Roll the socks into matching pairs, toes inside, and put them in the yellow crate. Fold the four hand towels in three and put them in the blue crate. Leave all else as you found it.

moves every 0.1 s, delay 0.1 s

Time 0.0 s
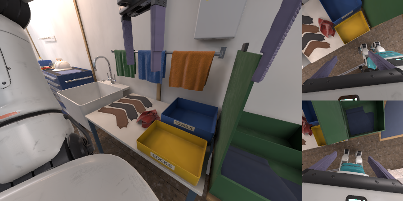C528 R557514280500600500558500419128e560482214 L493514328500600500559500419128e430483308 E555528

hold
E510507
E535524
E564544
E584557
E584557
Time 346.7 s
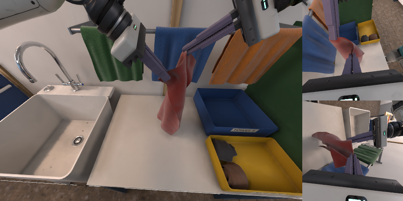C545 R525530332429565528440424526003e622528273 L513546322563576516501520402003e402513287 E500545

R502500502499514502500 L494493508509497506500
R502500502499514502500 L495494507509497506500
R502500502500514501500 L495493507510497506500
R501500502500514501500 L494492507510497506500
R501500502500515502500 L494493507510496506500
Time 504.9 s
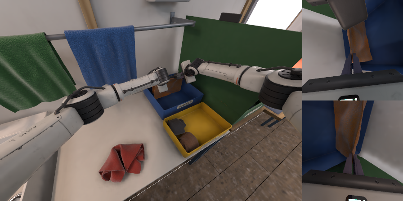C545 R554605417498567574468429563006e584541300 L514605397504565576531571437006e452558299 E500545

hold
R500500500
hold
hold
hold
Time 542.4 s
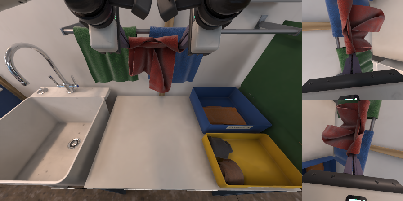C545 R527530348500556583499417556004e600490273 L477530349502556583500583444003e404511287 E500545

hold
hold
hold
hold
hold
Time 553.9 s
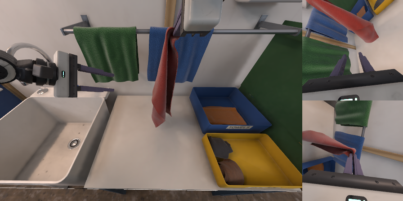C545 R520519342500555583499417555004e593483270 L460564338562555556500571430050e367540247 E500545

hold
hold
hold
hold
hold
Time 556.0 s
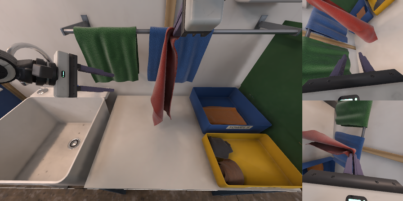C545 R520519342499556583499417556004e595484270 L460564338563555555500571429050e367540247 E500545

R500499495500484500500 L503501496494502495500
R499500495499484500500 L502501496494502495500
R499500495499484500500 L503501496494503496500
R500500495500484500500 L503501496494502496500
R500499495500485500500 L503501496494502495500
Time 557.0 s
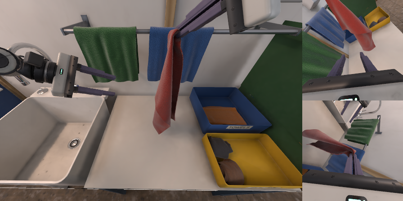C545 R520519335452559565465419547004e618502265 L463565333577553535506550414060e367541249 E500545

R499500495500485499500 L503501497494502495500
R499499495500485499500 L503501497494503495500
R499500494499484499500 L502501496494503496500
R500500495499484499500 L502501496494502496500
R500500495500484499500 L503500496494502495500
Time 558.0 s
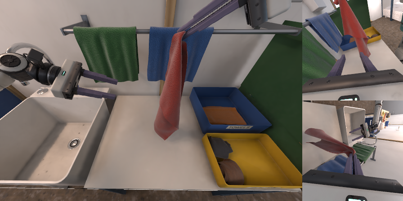C545 R519518329425561527442421520004e621514270 L466565329589543517505527404060e369545253 E500545

R500500495500484499500 L503501497494502495500
R499500495500485499500 L503500496494502495500
R499500494500485499500 L502501496493502495500
R500500494500484499500e488499512 L502501496493502496500
R500500495500484499500e487498512 L502501496494502496500
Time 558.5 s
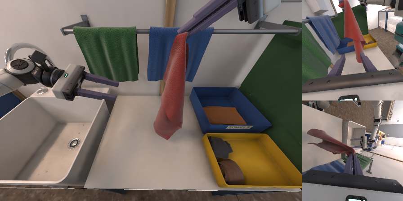C545 R519519326422562503438422503004e615516277 L467566327593535509504515401060e370547255 E500545

R499500495500485499500e485500514 L502501496494502495500
R499500495501485499500e484499514 L503501496494502495500
R499500495501484499500e483497512 L503501496494503495500
R500500495500485499500e483498511 L502500496494502495500
R500500497500491499500 L501500498
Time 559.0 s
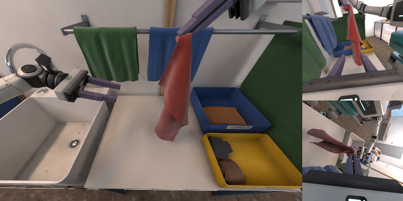C545 R519519323425564480439423483004e607515285 L468566325596527501500503400060e371550257 E500545

hold
hold
hold
hold
hold
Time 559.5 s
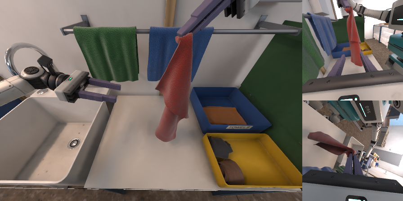C545 R519519323428564474439423478004e604514287 L469566324597525500500500400060e371550257 E500545

hold
hold
hold
hold
hold
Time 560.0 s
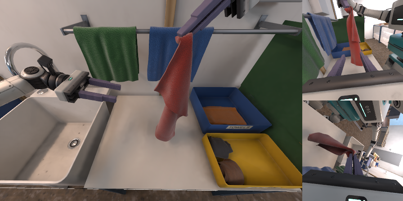C545 R519519323428564475439423478004e604514287 L469566324597525500500500400060e371550257 E500545

hold
hold
hold
hold
hold
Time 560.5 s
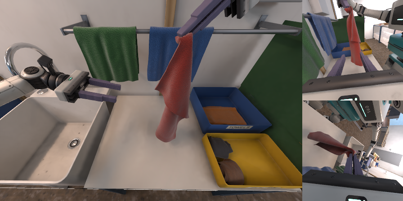C545 R519519323428564475439423478004e604514287 L469566324597525500500500400060e371550257 E500545

hold
hold
hold
hold
hold
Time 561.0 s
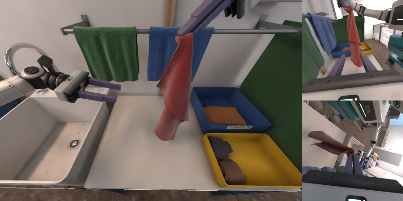C545 R519519323428564475439423478004e604514287 L469566324597525500500500400060e371550257 E500545

hold
hold
hold
hold
hold
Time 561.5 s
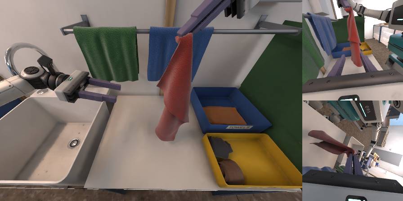C545 R519519323428564475439423478004e604514287 L469566324597525500500500400060e371550257 E500545

hold
hold
hold
hold
hold
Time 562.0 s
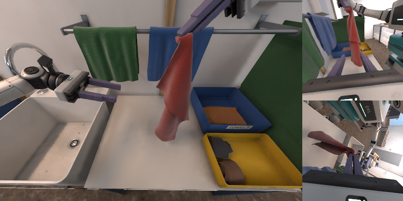C545 R519519323428564475439423478004e604514287 L469566324597525500500500400060e371550257 E500545

hold
hold
hold
hold
hold
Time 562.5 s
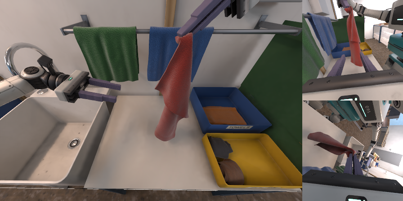C545 R519519323428564475439423478004e604514287 L469566324597525500500500400060e371550257 E500545

hold
hold
hold
hold
hold
hold
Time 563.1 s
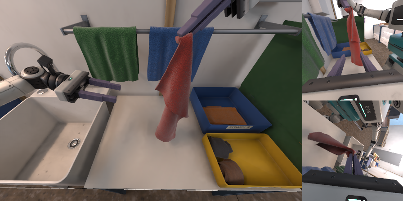C545 R519519323428564475439423478004e604514287 L469566324597525500500500400060e371550257 E500545

hold
hold
hold
hold
hold
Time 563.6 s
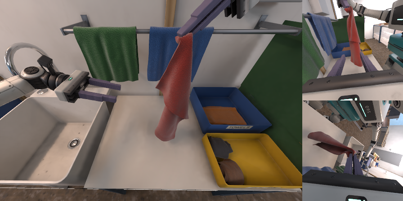C545 R519519323428564475439423478004e604514287 L469566324597525500500500400060e371550257 E500545

hold
hold
hold
hold
hold
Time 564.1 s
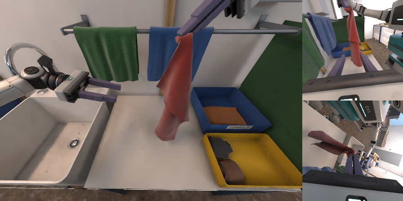C545 R519519323428564475439423478004e604514287 L469566324597525500500500400060e371550257 E500545

hold
hold
L514494502500504501486e508506514
L528488504500506501500e516508527
L533487505500507502500
L532486505500507502500
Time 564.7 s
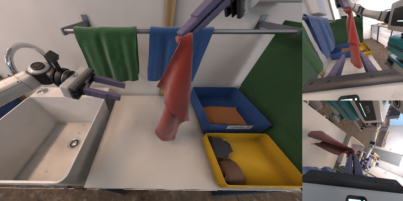C545 R519519323428564475439423478004e604514287 L475563325597526495494500400060e375552263 E500545

L532486505500506501500
L532486505500506501500
L532486505501506502500
R500500500500500501500 L531488504501506502500e524490525
L524495500
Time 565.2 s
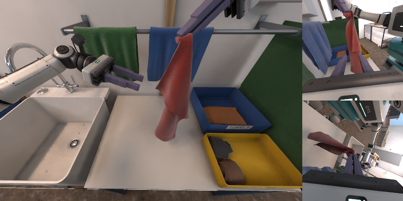C545 R519519323428564475439423478004e604514287 L493556328594529482481500402046e388551280 E500545

L518502497
L515505495
L515505494
L515505494
L515505495
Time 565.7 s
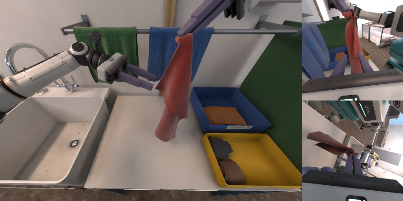C545 R519519323427564475440423479004e604515287 L504556327593530479478500402046e393551285 E500545

L515505495
L514504495
L509502497
hold
hold
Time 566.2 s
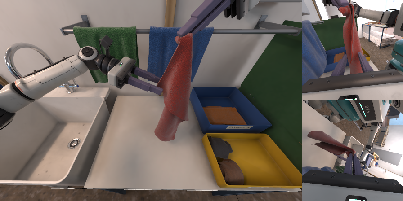C545 R519519323427564475440423479004e604515287 L511558324593530479478500402046e396552286 E500545

hold
hold
hold
hold
hold
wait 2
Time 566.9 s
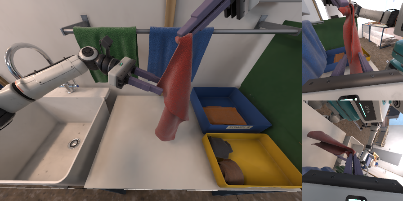C545 R519519323427564475440423479004e604515287 L511558324593530479479500402046e396552286 E500545

hold
hold
hold
hold
hold
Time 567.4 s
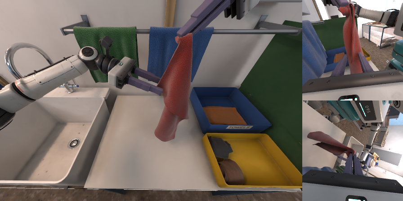C545 R519519323427564475440423479004e604515287 L511558324593530479479500402046e396552286 E500545

hold
hold
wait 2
L502500500
L503499499
L504498499e502497502
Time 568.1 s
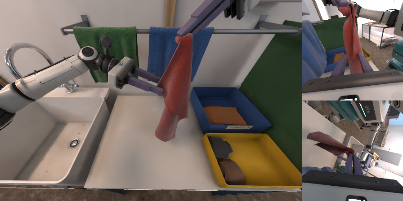C545 R519519323427564475440423479004e604515287 L512558324593530479479500402046e396552287 E500545

L504498499e502497502
Le500496501
hold
hold
hold
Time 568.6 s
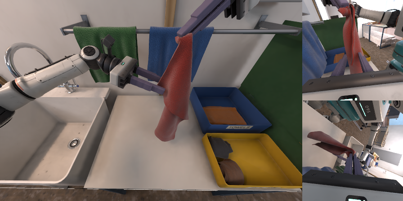C545 R519519323427564475440423479004e604515287 L513558324593530480479500402046e396551287 E500545

hold
hold
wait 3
L500500500500500500460
L500500500500500500460
L500500500500500500460
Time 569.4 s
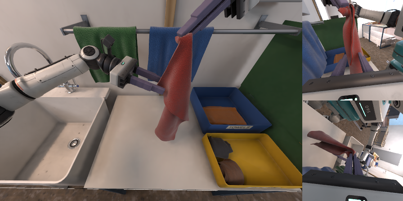C545 R519519323427564475440423479004e604515287 L513558324593530479479500402046e396551287 E500545

hold
hold
L500500500500500500475
hold
hold
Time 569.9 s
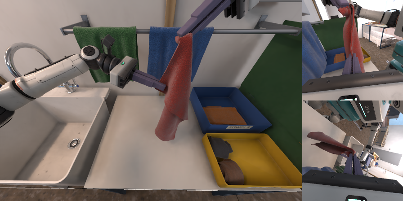C545 R519519323427564475440423479004e604515287 L513558324593530479479500402003e396551287 E500545

hold
hold
hold
hold
hold
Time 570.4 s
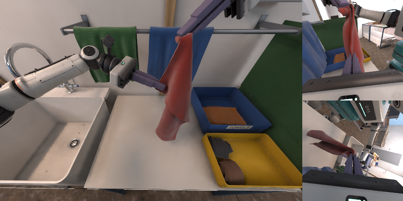C545 R519519323427564475440423479004e604515287 L513558324593530479479500402003e396551287 E500545

hold
hold
hold
hold
hold
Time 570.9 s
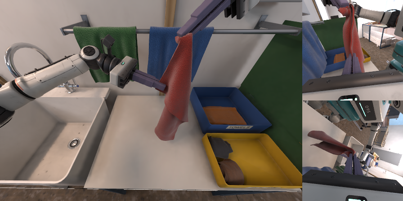C545 R519519323427564475440423479004e604515287 L513558324593530479479500402003e396551287 E500545

hold
hold
hold
hold
hold
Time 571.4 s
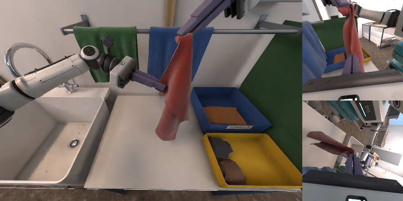C545 R519519323427564475440423479004e604515287 L513558324593530479479500402003e396551287 E500545

hold
hold
hold
hold
hold
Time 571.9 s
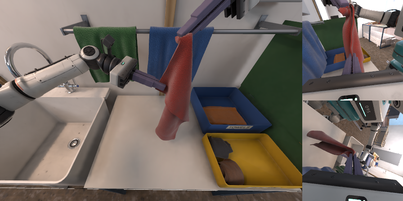C545 R519519323427564475440423479004e604515287 L513558324593530479479500402003e396551287 E500545

hold
hold
hold
hold
hold
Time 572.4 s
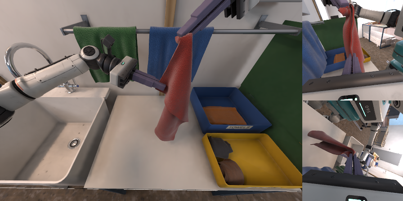C545 R519519323427564475440423479004e604515287 L513558324593530479479500402003e396551287 E500545

hold
hold
hold
hold
hold
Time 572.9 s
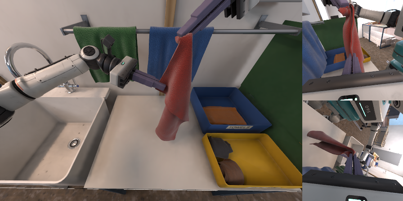C545 R519519323427564475440423479004e604515287 L513558324593530479479500402003e396551287 E500545

hold
hold
hold
hold
hold
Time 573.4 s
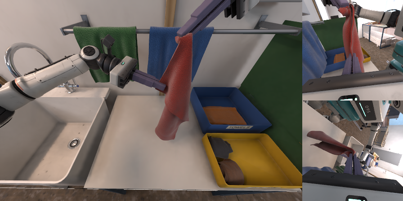C545 R519519323427564475440423479004e604515287 L513558324593530479479500402003e396551287 E500545

hold
R501501502500506500500 L494498501503497502500
R502502505500511500500 L488497503507494504500
R503501505500513501500 L485496504508493505500
R502502505500514501500 L486496505508493506500
R503503506500514501500 L486497505508493506500
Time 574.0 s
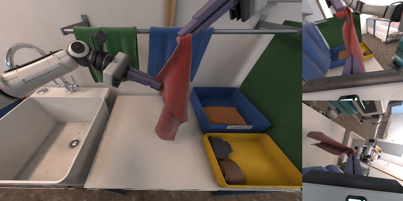C545 R520519325424563487438423489004e609516283 L508556325592537491487508401003e391547284 E500545

R503502506500514501500 L487496504508493506500
R502502506500514501500e514498485 L487495504508493506500
R503502506500514500500 L487495505508493506500
R503502506500514501500 L487496505508493506500
R503503506500514501500 L488495505508493506500
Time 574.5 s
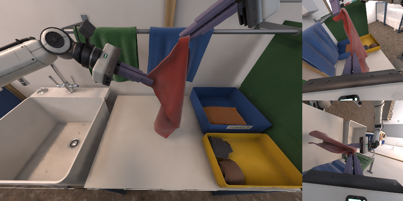C545 R521521328422562506438422504004e617516276 L501554328588547507497521402003e384540278 E500545

R503503505499513501500 L489495505508494506500
R502502505499513501500 L489495505508494507500
R502502506500514501500 L489494506508493507500
R502502506500514500500 L489494505507493507500
R503502506500514501500 L490494505507494507500
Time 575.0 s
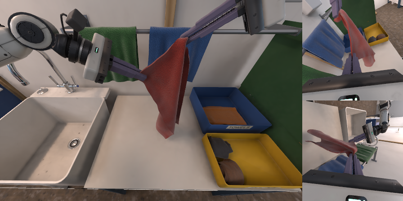C545 R522522331426561528443421522004e622517269 L494551331579555528507537407003e380533273 E500545

R503502506500514501500 L490494506508494507500
R503502506500514501500e503493491 L491494506507494508500e499485496
R502502506500514500500e502492492 L491494505507494508500
R502502506501514500500e501493494 L491493505507494508500
R502502506501514501500e500493495 L491493506507493508500
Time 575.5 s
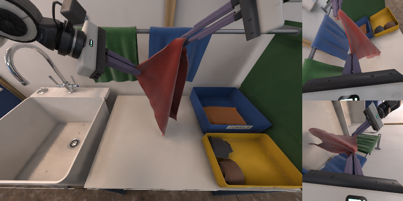C545 R523523335435560547452420535004e624514265 L489547334566561544511550414003e380526271 E500545

R503503506500514501500 L492493506507493508500
R503503505500514501500 L493493506507494508500
R502502505500514501500 L493493506507494508500
R502502506500514500500 L492492507507494508500
R503502506500514500500 L493492507506494508500
